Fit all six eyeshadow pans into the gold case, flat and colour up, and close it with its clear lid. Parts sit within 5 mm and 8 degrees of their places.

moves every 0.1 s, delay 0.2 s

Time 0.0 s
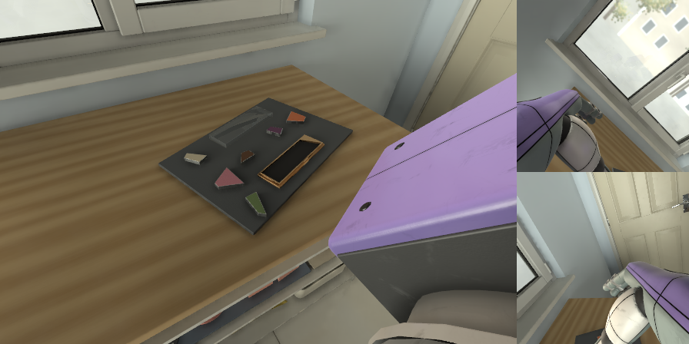C544 R517504344460560569587500550096t515488623i521606624m504606625r487607622e587484298 L413531262559520578580490441096t515512623i521394624m504394625r487393622e426590192 E447544

hold
R500497500 L500497500e498496491
R501490499e501490499 L501490500e494486478
R501481499e502482498 L501481499e492475469
R501475499e501476497 L501475499e491467468
R500473500e501474496 L500472499e491464471
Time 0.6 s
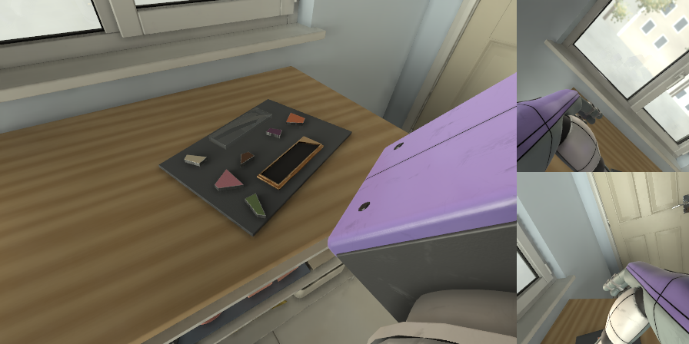C544 R517503344460560569587500550096t515488623i521606624m504606625r487607622e587484298 L413530262559520578580491441096t515512623i521394624m504394625r487393622e423588186 E447544

R500476500500500500500e500475496 L499475500e494467477
R500478500e500476497 L499478500e496470480
R500479501e500477498 L500480500e498471480
R499482501e500478500 L500483500e499472479
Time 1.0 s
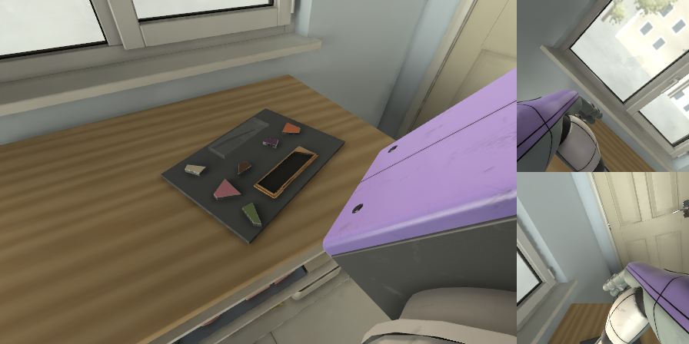C544 R515502345460560569587500550096t515488623i521606624m504606625r487607622e585482298 L411529264559520578580491441096t515512623i521394624m504394625r487393622e418583177 E447544

R499489501e499481501 L499490501e501476478
Le501487484
R499501500
hold
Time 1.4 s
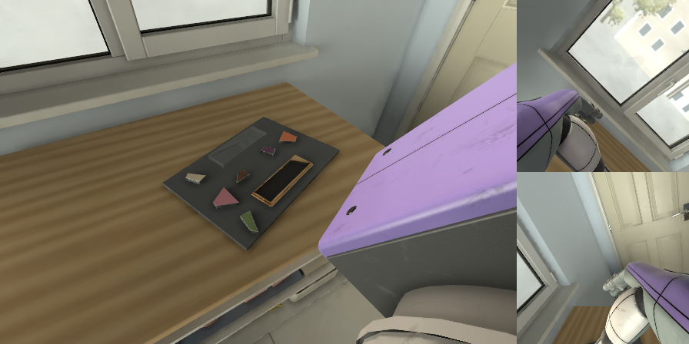C544 R513504347460560569587500550096t515488623i521606624m504606625r487607622e584482299 L409531265559520578580491441096t515512623i521394624m504394625r487393622e417580170 E447544

R500499500
hold
B500500498
B500499492
B501497483
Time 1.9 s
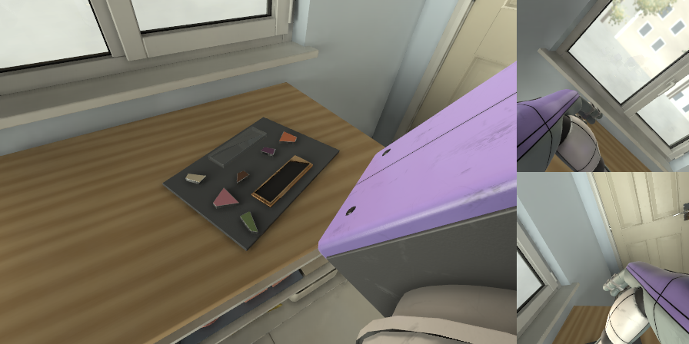C544 R513504347460560569587500550096t515488623i521606624m504606625r487607622e584482299 L409531265559520578580490441096t515512623i521394624m504394625r487393622e417580170 E447544

B502496473
B502495464
B502494455
B503492448
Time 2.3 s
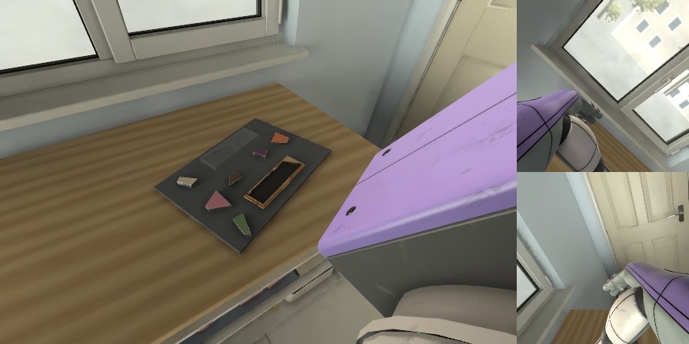C544 R513504347460560569587500550096t515488623i521606624m504606625r487607622e585482298 L409531265559520578580491441096t515512623i521394624m504394625r487393622e416580172 E447544

B503491440
B504490433
L500500500 B504490428
B504489423
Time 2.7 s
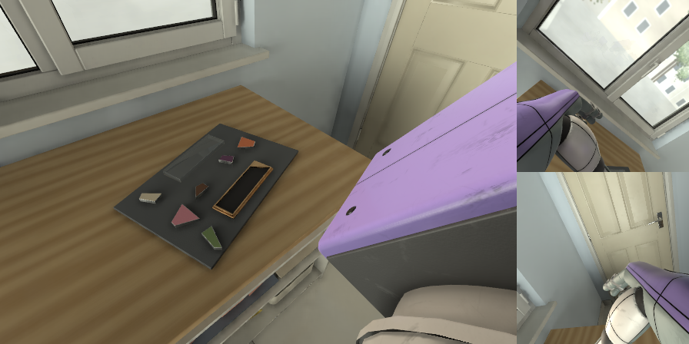C544 R513504347460560569587500550096t515488623i521606624m504606625r487607622e586482298 L409531265559520578580490441096t515512623i521394624m504394625r487393622e416580173 E447544

B504488418
B504487415
B504487415
B504487414
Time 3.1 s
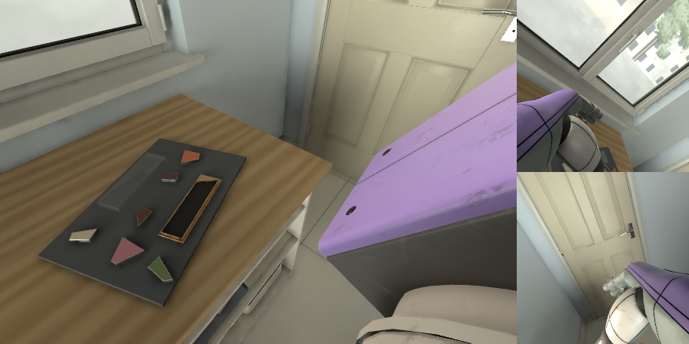C544 R513504347460560569587500550096t515488623i521606624m504606625r487607622e587482298 L409531265559520578580490441096t515512623i521394624m504394625r487393622e416580174 E447544

B504487412
B504488413
B504488415
B504488419
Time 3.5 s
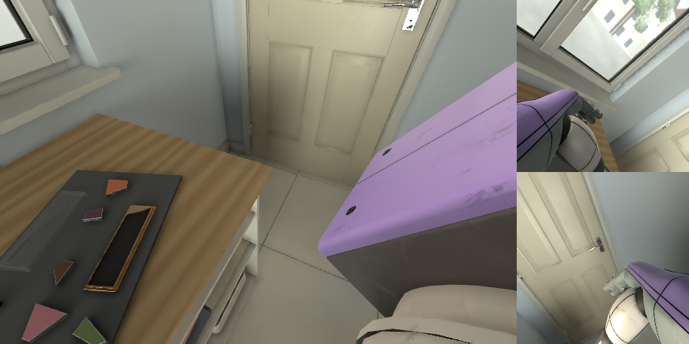C544 R513504347460560569587500550096t515488623i521606624m504606625r487607622e587482297 L409531265559520578580490441096t515512623i521394624m504394625r487393622e416580174 E447544

B504488423
B504489428
B503491436
B503492442
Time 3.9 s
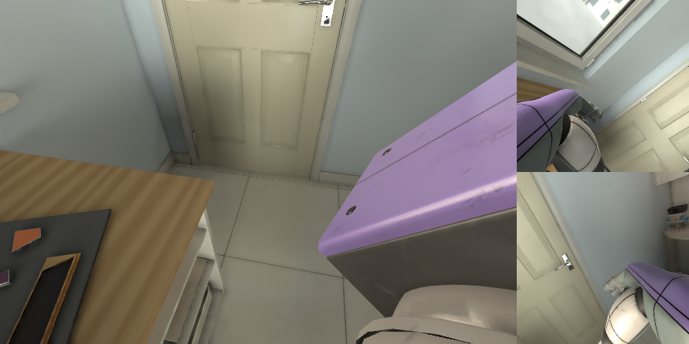C544 R513504347460560569586500550096t515488623i521606624m504606625r487607622e586482298 L409531265559520578580490441096t515512623i521394624m504394625r487393622e416580173 E447544

B502493450
B502494457
B502495466
B502496474
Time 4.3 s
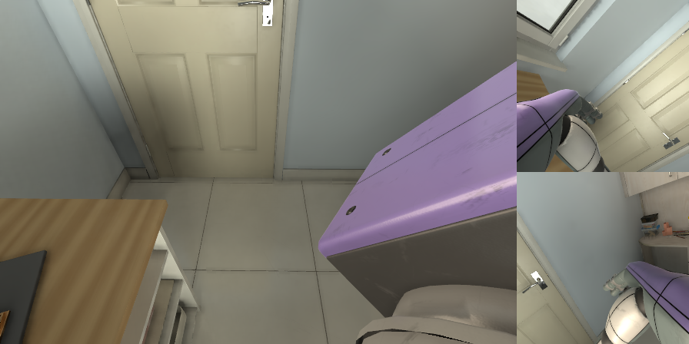C544 R513504347460560569586500550096t515488623i521606624m504606625r487607622e585482298 L409531265559520578580490441096t515512623i521394624m504394625r487393622e417580171 E447544

B501498485
B500499493
hold
hold
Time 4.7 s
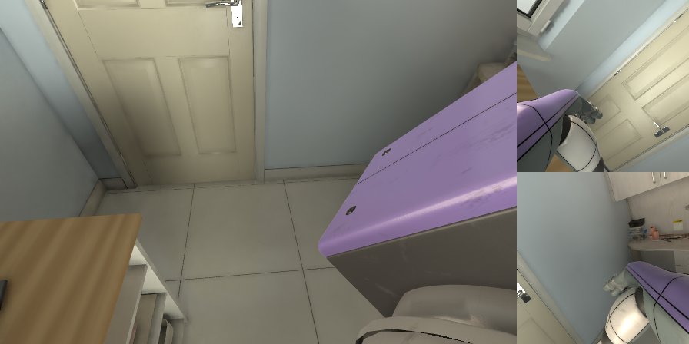C544 R513504347460560569587500550096t515488623i521606624m504606625r487607622e584482299 L409531265559520578580490441096t515512623i521394624m504394625r487393622e417580170 E447544

hold
hold
E506500
E524499
E553499
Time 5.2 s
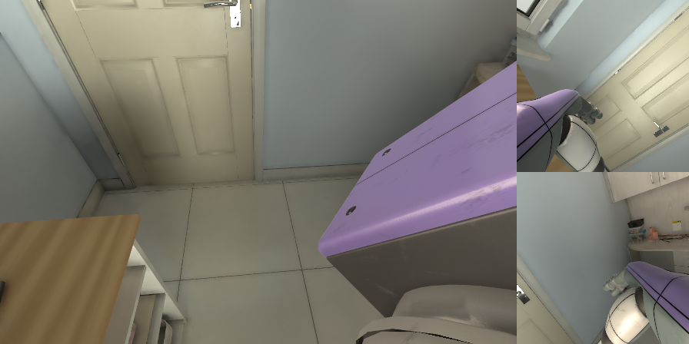C544 R513504347460560569587500550096t515488623i521606624m504606625r487607622e584482299 L409531265559520578580490441096t515512623i521394624m504394625r487393622e417580170 E447544

E586498
E616498
E641497
E658496
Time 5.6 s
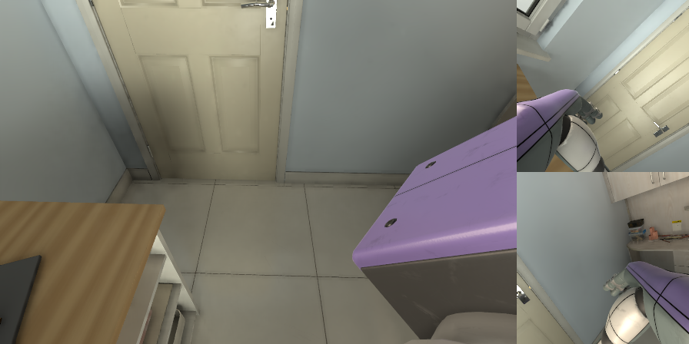C544 R539504340476560576596500530096t515488623i521606624m504606625r487607622e597482278 L419531283575520563565490425096t515512623i521394624m504394625r487393622e406580189 E460544

E667496
E665496
E654497
E635497
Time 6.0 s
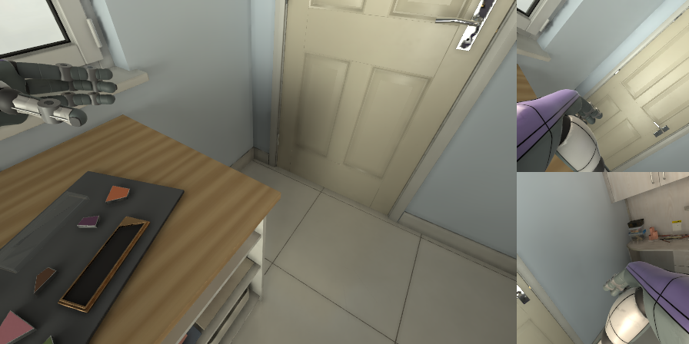C543 R598504293527560575594500466096t515488623i521606624m504606625r487607622e607482209 L468531320598520505507490401096t515512623i521394624m504394625r487393622e401581253 E497543

E609497
E576498
hold
hold
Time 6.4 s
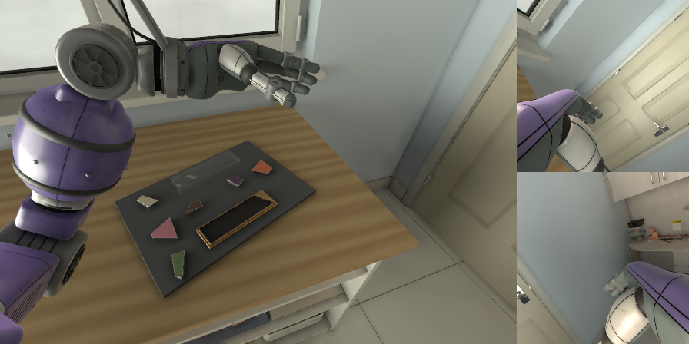C542 R617504231563560550562500421096t515488623i521606624m504606625r487607622e580482155 L521531322586520452453491412096t515512623i521394624m504394625r487393622e428581301 E529542

hold
hold
hold
hold
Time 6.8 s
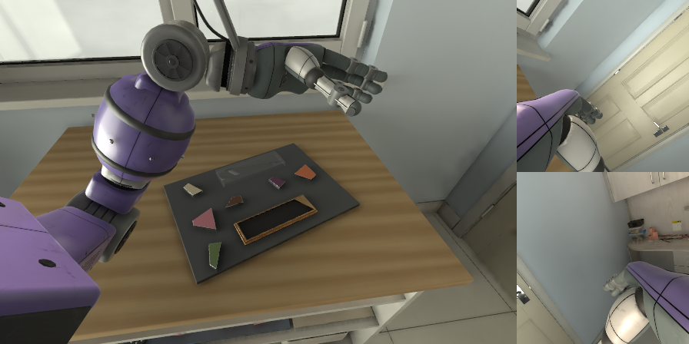C542 R617505218568560543553500415096t515488623i521606624m504606625r487607622e572483146 L531531319580520444444491417096t515512623i521394624m504394625r487393622e436581308 E535542

hold
Le493496501
Le478484505
Le465472507
Le461465507
Le464463506
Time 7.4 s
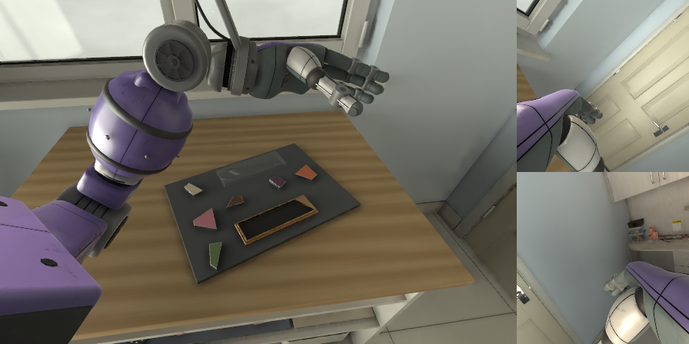C542 R617505218568560543553500415096t515488623i521606624m504606625r487607622e572482146 L531531319580520444444490417096t515512623i521394624m504394625r487393622e429575310 E535542

L500500500e468461505
Le473461503
Le478461502
Le481464501
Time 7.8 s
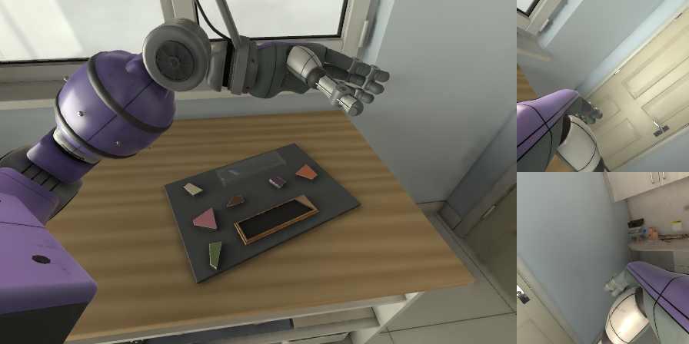C542 R617504218568560543553500415096t515488623i521606624m504606625r487607622e571482146 L531531319580520444444491417096t515512623i521394624m504394625r487393622e416560312 E535542

Le485469500
Le490472500
Le490475499
Le492478499
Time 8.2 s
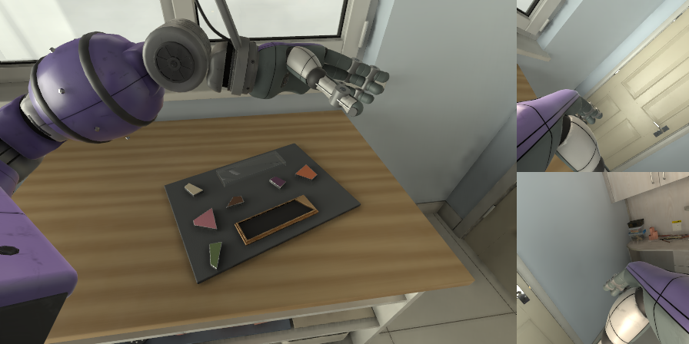C542 R617505218568560543553500415096t515488623i521606624m504606625r487607622e572482146 L531531319580520444444491417096t515512623i521394624m504394625r487393622e409546312 E535542

Le494480499
Le495484499
Le496486499
Le499487500
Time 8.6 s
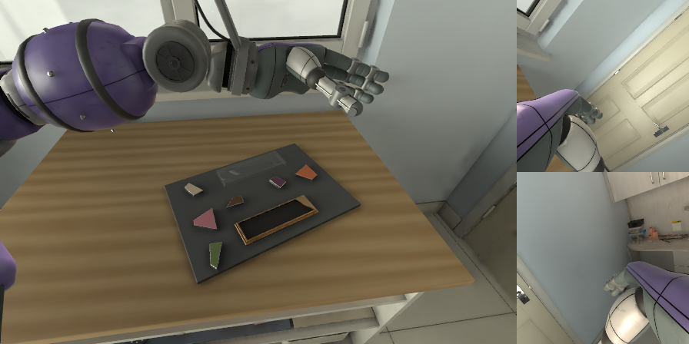C542 R617505218568560543553500415096t515488623i521606624m504606625r487607622e572482147 L531532319580519444444491417096t515512623i521394624m504394625r487393622e407538312 E535542

L500500500
hold
hold
hold
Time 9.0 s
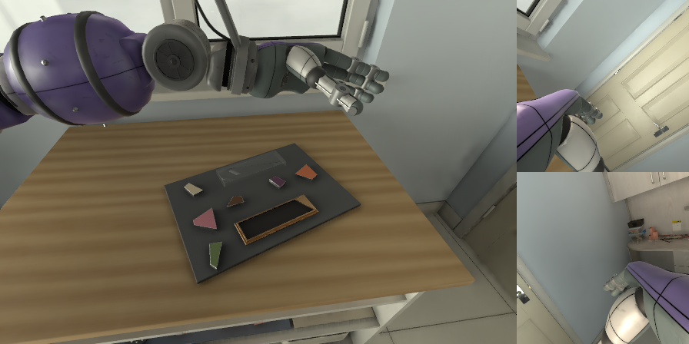C542 R617504218568560543553500415096t515488623i521606624m504606625r487607622e572482146 L531531319580520444444491417096t515512623i521394624m504394625r487393622e406535312 E535542

hold
Li499500500m500508500r500503501
Li497500500m500530494r500525500
Li495500500m501553474r501555484
Li495500500m502552453r502559458
Lm502531457r503539446
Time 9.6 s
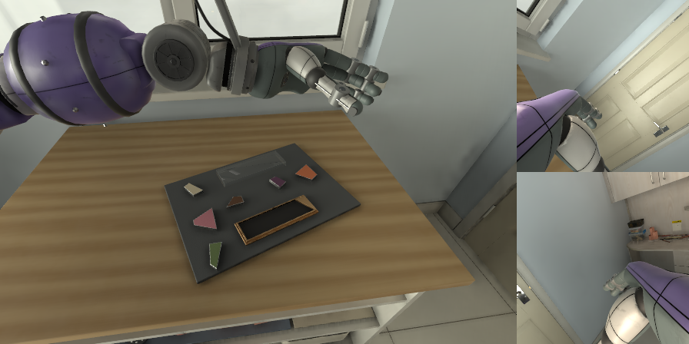C542 R617504218568560543553500415096t515488623i521606624m504606625r487607622e571482146 L531531319580520444444491417087t515512623i518395624m504426618r488421621e406535312 E535542

Lr502512463
Lr501502483
Lm500500497r500500495
Lm500500499
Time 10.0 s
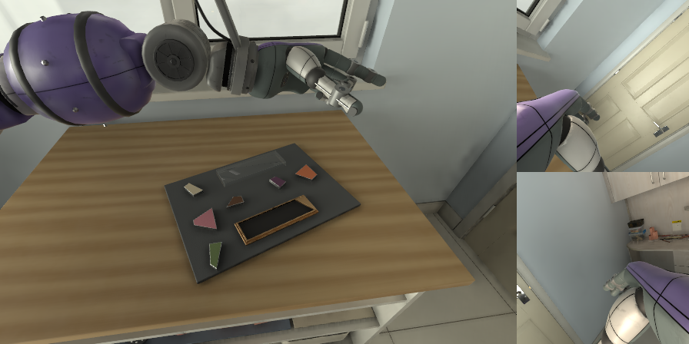C542 R617504218568560543553500415096t515488623i521606624m504606625r487607622e571482146 L531531319580520444444491417072t515512623i515395624m506456576r490459569e406535312 E535542

hold
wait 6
L494505502503499503500t500496501i500509502
L487513505508499506500t500491502i500515502
L475524509515499511500t500489501i500516501
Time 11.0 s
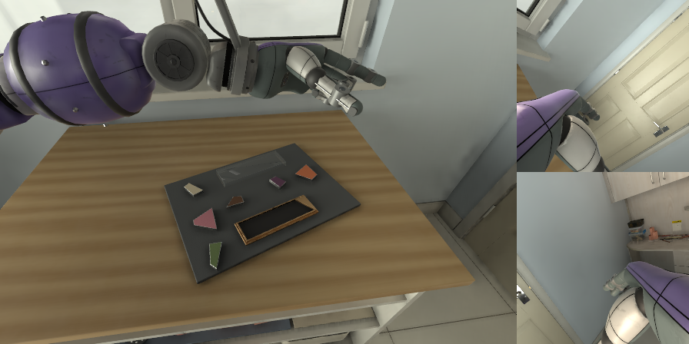C542 R617504218568560543553500415096t515488623i521606624m504606625r487607622e571482146 L531531319580520444445491417072t515512623i515395624m506456575r490459566e406534311 E535542

L465534512521500517500t500487500i500510500
L457541511525503521500t500490500i500504500
L453544510527506523500t500497500i500504500
L452546508526509523500t500490501i500513500m500500497r500500498
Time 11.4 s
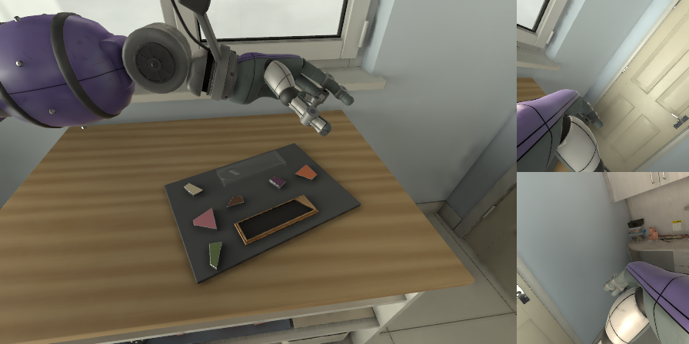C542 R617504218568560543553500415096t515488623i521606624m504606625r487607622e572482146 L519544324575547453446500416049t515498624i515412625m506456575r490459566e397531303 E535542

L452548507526512523500t500498500i500501500m500500499r500501500
L453551505525516522500t500490500i500506500m500500498r500500499
L453551504524518522500t500502499i500493500m500500502r500500501e490495483
L453545503523520522500
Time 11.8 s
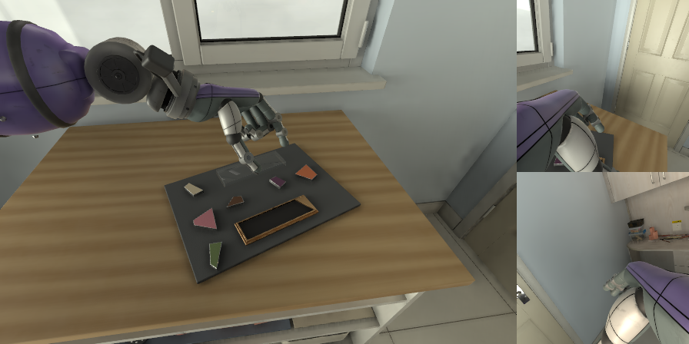C542 R617504218568560543553500415096t515488623i521606624m504606625r487607622e572483146 L499564328549581468433511426039t515491625i515419626m506456573r490460566e390527293 E535542

L455537503522522520500
L461544503519521518500
L468551502515519515500
L477544501510514511500
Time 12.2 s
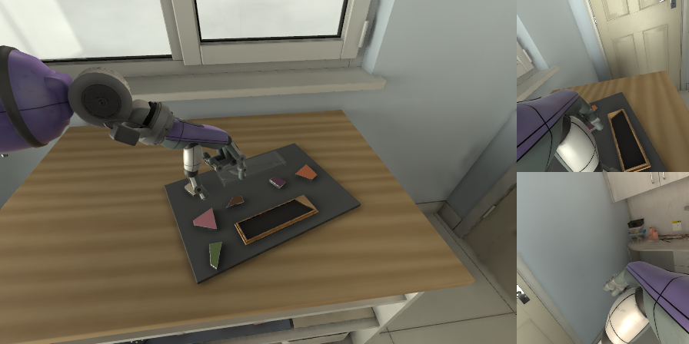C542 R617504218568560543553500415096t515488623i521606624m504606625r487607622e572483146 L479583330516598488413509452043t515493624i515414626m506456575r490460566e386525287 E535542

L486528501506509506500
L494513500504504503500
L498504500
hold
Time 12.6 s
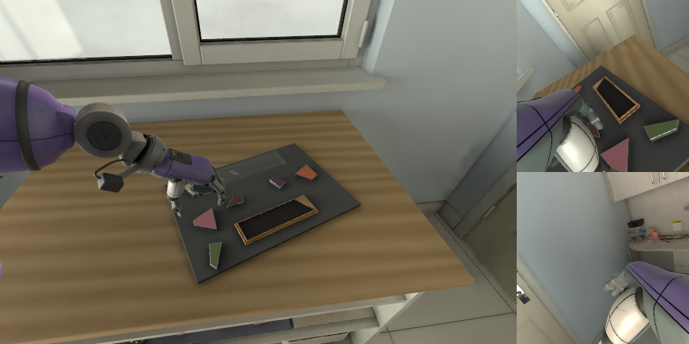C542 R617504218568560543553500415096t515488623i521606624m504606625r487607622e572482146 L470599331502600500405502469043t515493624i515414626m506456575r490460566e387525288 E535542

hold
L500512501t500496500i500504500
L500523501t500492500i500505500m500500499r500500499
L499524500499501500500t500497500i500501500r500501500
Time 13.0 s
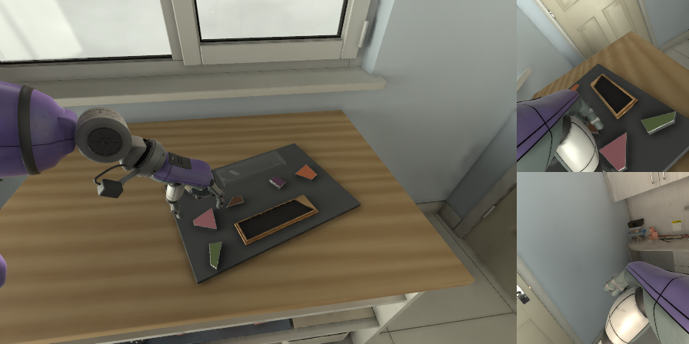C542 R617504218568560543553500415096t515488623i521606624m504606625r487607622e572482146 L469599331502600501405502469043t515493624i515414626m506456575r490460566e387525289 E535542

L500515500t500496500i500502500r500501500
L500509500500500500500t500501500i500500499r500500501
L500506500i500501500m500500501
hold
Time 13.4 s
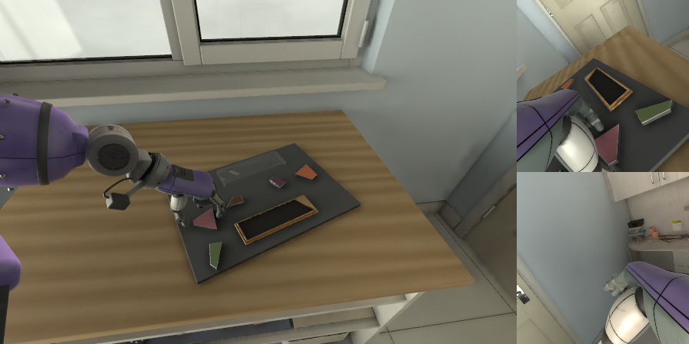C542 R617504218568560543553500415096t515488623i521606624m504606625r487607622e572482146 L469607331502600500405502470036t515488624i515417626m506456574r490460566e388527291 E535542

hold
hold
L500501500t500496501i500504500
L500500500
Lt500496500i500505500
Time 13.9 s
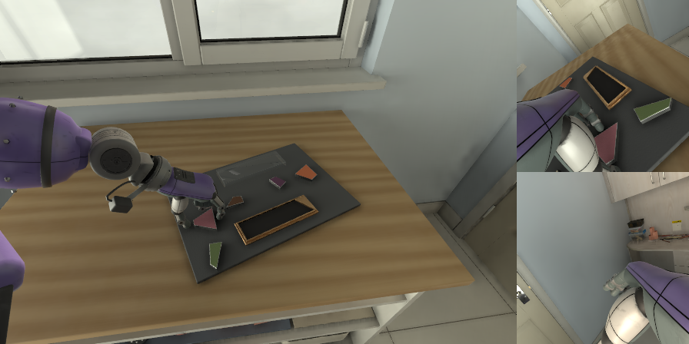C542 R617505218568560543553500415096t515488623i521606624m504606625r487607622e571482147 L469608331501600500405501470036t515488624i515418626m506456575r490460567e388527292 E535542

Lt500496500i500505500
Li500506500
Lt500496500i500506500
Lt500495500i500506500
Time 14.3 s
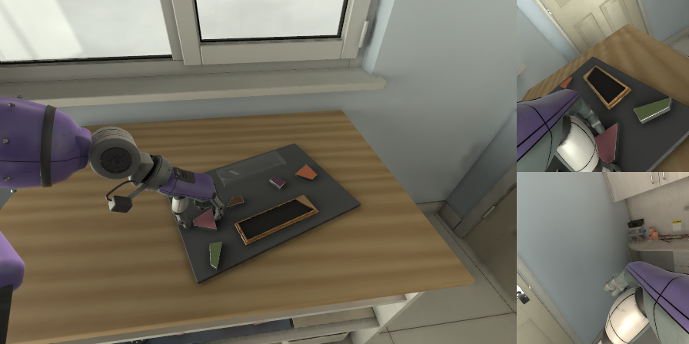C542 R617504218568560543553500415096t515488623i521606624m504606625r487607622e572482147 L469608331501600500405501470031t515487625i515424626m506456575r490460567e388527291 E535542

Li500506500
Lt500499500i500501500
L500500500t500495499i500505499m500500499r500500499
L500494500t500492499i501506498m500500497r500500497
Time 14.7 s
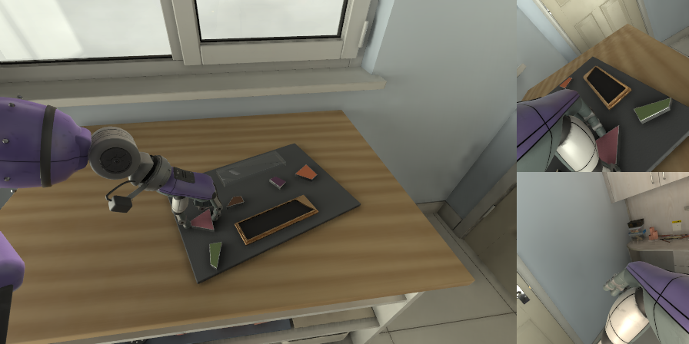C542 R617504218568560543553500415096t515488623i521606624m504606625r487607622e572482147 L469608331501600500405501470029t515487625i515429626m506456575r490460567e388527291 E535542

L501487500501501499500i501507499
L508480500507506498500t500492499m500500497r500500497
L517478500513513497500i500507499m500500497r500500497
L532481502518525497500m500500497r500500497
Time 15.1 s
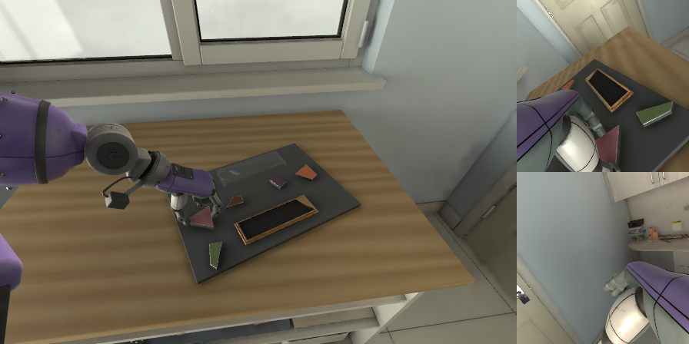C542 R617504218568560543553500415096t515488623i521606624m504606625r487607622e572482146 L470603331503600504404504473028t515485624i516429626m506456572r490460564e388525290 E535542

L545485504520536497500
L553490506518542498500m500500497r500499498
L553494508513542501500
L554498510506543505500e553531552
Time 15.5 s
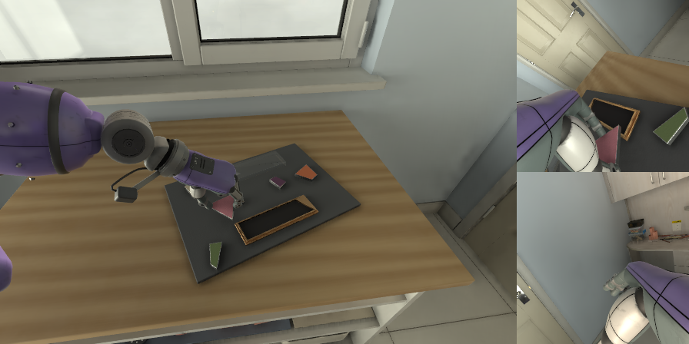C542 R617504218568560543553500415096t515488623i521606624m504606625r487607622e572482146 L487597333514596525402509519027t515485624i515429626m506456568r490460560e393531298 E535542

L555501511499542508500e570529555
L553504511492539511500e583523551
L548508510487536513500e593519541
L540512508485530512500e591515529
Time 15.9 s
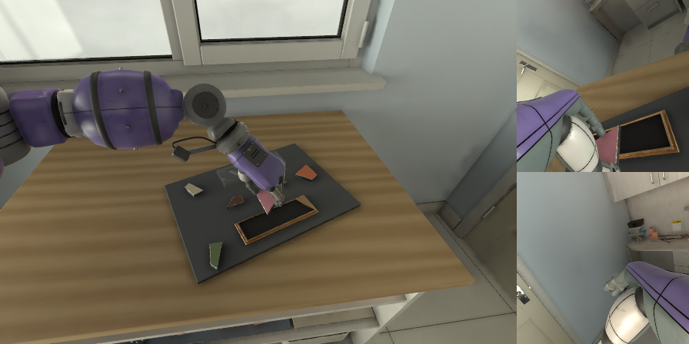C542 R617505218568560543553500415096t515488623i521606624m504606625r487607622e571482146 L509597337517597516428501570027t515485624i515429626m506456567r490459560e419543319 E535542

L528518506486520511500
L515516504491511508500
hold
L500502500
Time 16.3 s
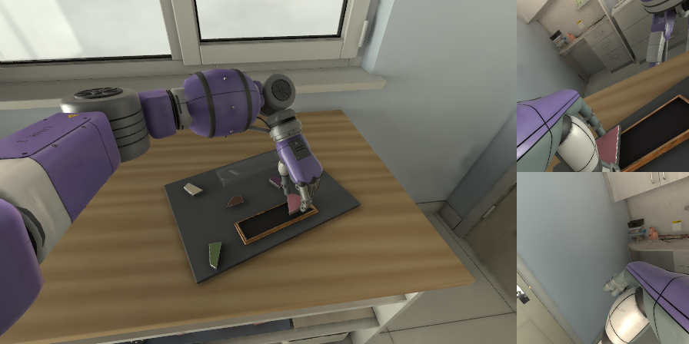C542 R617504218568560543553500415096t515488623i521606624m504606625r487607622e571482146 L521602339505600493454508588027t515485624i515429626m506456567r490459560e450548327 E535542

hold
hold
hold
L501504500
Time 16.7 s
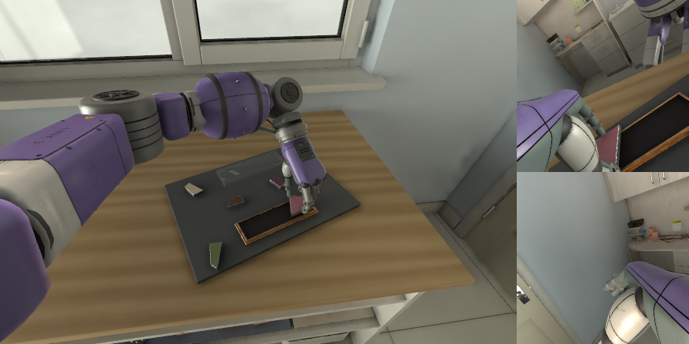C542 R617504218568560543553500415096t515488623i521606624m504606625r487607622e571482146 L521603339504600493454508589027t515485624i515429626m506456567r490459560e451548327 E535542

L501507500
L501507500
L500504500
L500502501
L499501502
